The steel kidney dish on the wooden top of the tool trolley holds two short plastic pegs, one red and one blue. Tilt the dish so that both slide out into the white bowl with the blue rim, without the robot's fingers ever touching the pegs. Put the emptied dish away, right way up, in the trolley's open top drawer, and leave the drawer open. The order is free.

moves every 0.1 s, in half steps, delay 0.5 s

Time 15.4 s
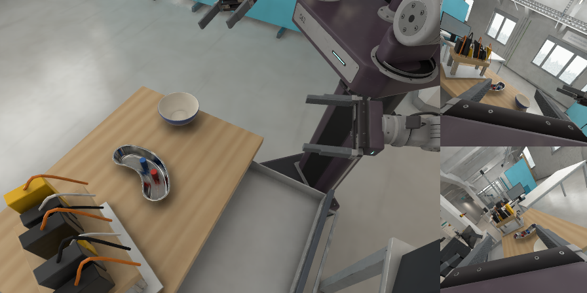C554 R495609437444524421430538561110e526530495 L547614346403511520516470594110e618549309

hold
L497498503496504498500
L491498505491512496500
L486498507485520493500
L481500509481524493500
L476500509477526492500
L473498510478528490500
R501498503 L470496508477528492500
L467496509477528492500
L461496508477528492500
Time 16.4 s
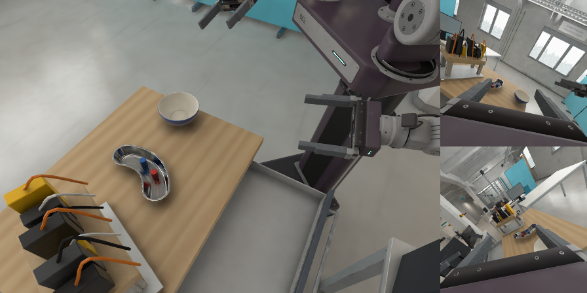C554 R495609437444524421430538561110e526530495 L545614347406516530526477594110e612543310

L456494509479528493500
L447494509477526492500
L436492510477526492500
L422488511477522492500
L412486510477518492500
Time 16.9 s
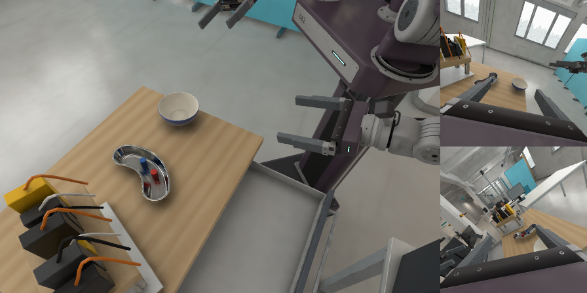C554 R495609437444524421431538561110e526529495 L537614350418532548549493587110e594530317

L403484510479514493500
L399482509481508493500
L400482507485500495500
L400482507488494497500
L398484506492490498500
